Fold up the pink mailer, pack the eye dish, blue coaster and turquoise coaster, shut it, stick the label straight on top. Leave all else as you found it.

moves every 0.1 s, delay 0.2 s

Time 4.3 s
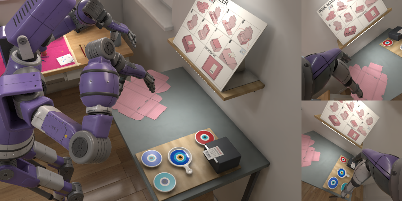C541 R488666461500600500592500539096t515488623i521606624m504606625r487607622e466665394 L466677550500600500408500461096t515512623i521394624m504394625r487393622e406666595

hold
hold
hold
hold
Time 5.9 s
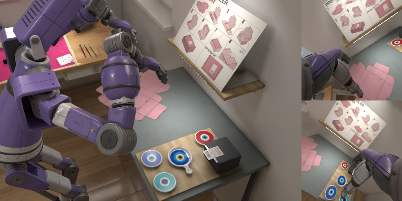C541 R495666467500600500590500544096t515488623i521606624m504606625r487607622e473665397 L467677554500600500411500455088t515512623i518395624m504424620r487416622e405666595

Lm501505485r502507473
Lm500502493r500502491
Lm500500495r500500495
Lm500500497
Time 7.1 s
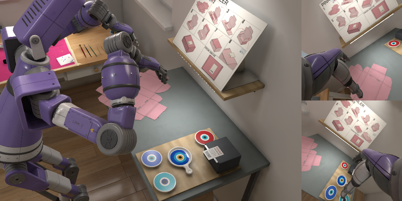C541 R495666467500600500590500545096t515488623i521606624m504606625r487607622e473665397 L470683551502600497408501461072t515512623i515394624m506456575r490460566e406674594

L510527486495507495500e498537492
L509530485495507495500e496541490
L508531484495507494500e494543488
L507533484494506493500e490546485
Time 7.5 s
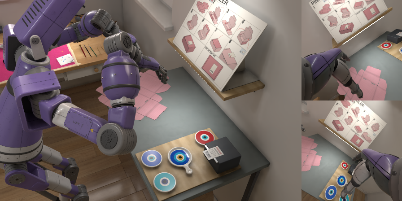C541 R495666467500600500590500545096t515488623i521606624m504606625r487607622e473664397 L474693546507599491405504470072t515512623i515394624m506456575r490460566e405689591

L506532485494505493500e486547483
L504534486494504492500e482549479
L501534488495503492500e477549477
L498534490496502492500e472547474
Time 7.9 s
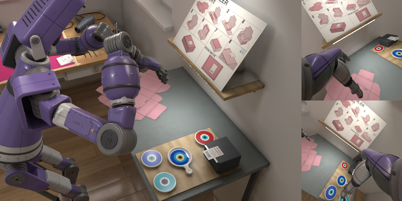C541 R495666467500600500590500545096t515488623i521606624m504606625r487607622e473665397 L477706539515597482403510478072t515512623i515394624m506456575r490460566e400708584

L496533493497500492500e468544472
L492534496497498492500e464542469
L489533499498497493500e461537468
L486532502500495494500e459532467
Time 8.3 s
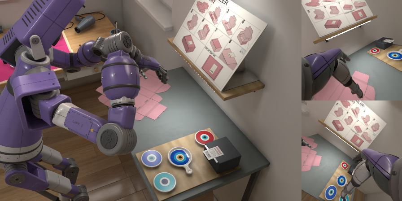C541 R495666467500600500590500545096t515488623i521606624m504606625r487607622e473665397 L477720535525594476404520478072t515512623i515394624m506456575r490460566e388726573

L484531505502494495500e457527466
L480533508503493496500e455523464
L477531510504493498500e455517465
L474530511505493499500e455512465
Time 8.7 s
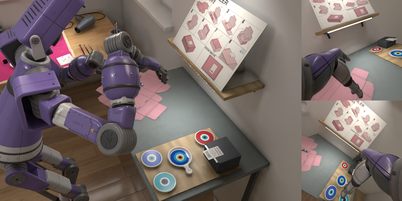C541 R495666467500600500590500545096t515488623i521606624m504606625r487607622e473665397 L471733537534592478408528472072t515512623i515394624m506456575r490460566e370738559

L472528512507492500500e456508466
L470527513508493501500e458504468
L470524512508493502500e461500470
L470522512508494503500e464496472
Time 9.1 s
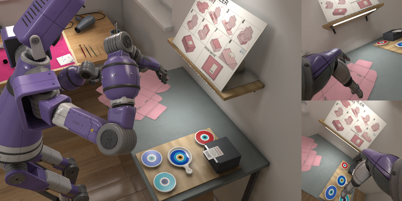C541 R495666467500600500590500545096t515488623i521606624m504606625r487607622e473665397 L460745542537592489412531465072t515512623i515394624m506456575r490460566e352742546

L472518511508495503500e468494475
L473516510507496504500e472493478
L475514509507496504500e476493481
L479511507506497503500e480493484
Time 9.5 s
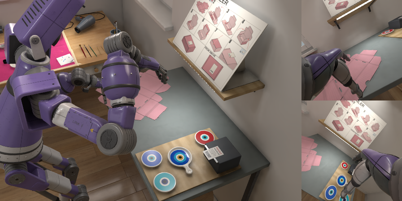C541 R495666467500600500590500545096t515488623i521606624m504606625r487607622e473664397 L448754547534594502413532462072t515512623i515394624m506456575r490460566e338739536

L482509505505498503500e484494487
L486506504504498503500e489495490
L491504503e493497494
L496502501
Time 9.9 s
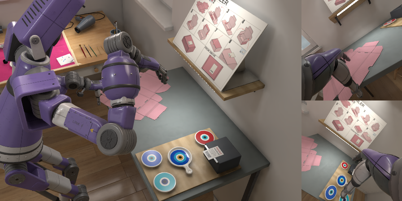C541 R495666467500600500590500544096t515488623i521606624m504606625r487607622e473664397 L440758550529595511413531461072t515512623i515394624m506456575r490460566e331737530

hold
L500500500
hold
hold
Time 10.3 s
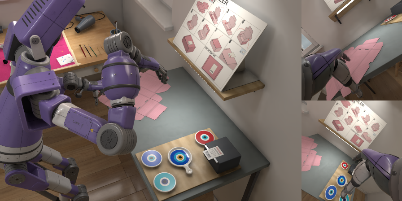C541 R495666467500600500590500544096t515488623i521606624m504606625r487607622e473664397 L438759551528595512413531461072t515512623i515394624m506456575r490460566e330736530

R498514518500495500500t500503501i500498501m500499500r500499500e502500503
R497529536500490500500t500508502i500496501m500498500r500498500e507506510
R496537545500488500500t500502500i500499500m500499500e511511517
R496537546500487500500t500507502i500495501m500495500r500498500e513516522
R496535544500487500500t500497499i500501500m500498500
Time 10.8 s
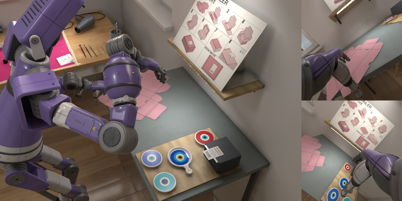C541 R494676479500600500584500554095t515494625i521602625m504605625r488605622e476667401 L438759551528595512413531461072t515512623i515394624m506456575r490460566e330736530

R496537545501487500500t500499500i500499500m500498500r500498500
R496537545501488500500
R495537545501488500500t500501500i500499500r500498500
R496536545500487500500t500505501i500498501m500498500
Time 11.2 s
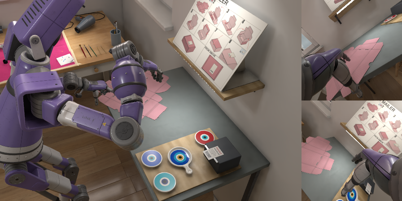C541 R492690497500600500573500568095t515492624i521601625m504602625r488603622e481674412 L438759551528595512413531461072t515512623i515394624m506456575r490460566e330736530

R496536545500487499500t500501500i500498500r500498500
R496536545501487499500t500502500i500497500m500499500r500498500
R496536545501488500500t500506501i500495500m500498500r500497500
R497536544501488500500t500501500i500501500m500499500r500498500
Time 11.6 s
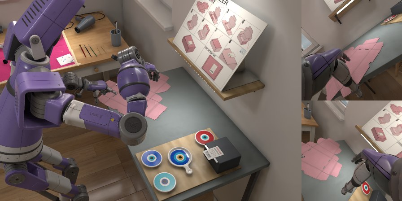C541 R490705515500600499560501580090t515495625i521598626m504601625r488601622e483683425 L438759551528595512413531461072t515512623i515394624m506456575r490460566e330736530

R497536545501488500500t500505501i500498501m500497500r500498500e499516532
R496537545501488499500t500498499i500500499
R496536544501488499500t500501500i500498500m500499500r500498500
R496537545500487500500t500508501i500495501m500497501
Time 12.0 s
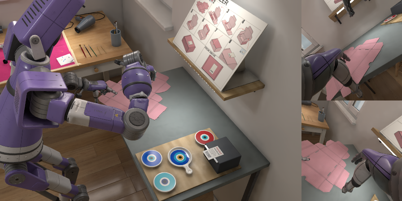C541 R489720533500600500545500589083t515499625i521596626m504598625r488598622e483690439 L438759551528595512413531461072t515512623i515394624m506456575r490460566e330736530

R497535545500488500500t500499500i501500500m500499500r500498500
R497536545501488500500t500503500i500497500m500498500r500498500
R497536544501488499500t500495499i500503499r500498500
R497536545501487499500t500499500i500501500r500498500
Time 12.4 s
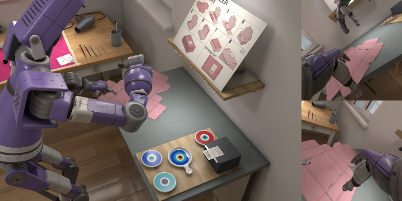C541 R487735552499600499529501596080t515501625i521594626m504596625r488596622e480696455 L438759551528595512413531461072t515512623i515394624m506456575r490460566e330736530

R497533542501488499500t500509501i500495501m500496500
R498522528501493500500t500500499i500501500m500500499
Rt500506500i500496500m500498500
Rt500514500i499491500m500495500
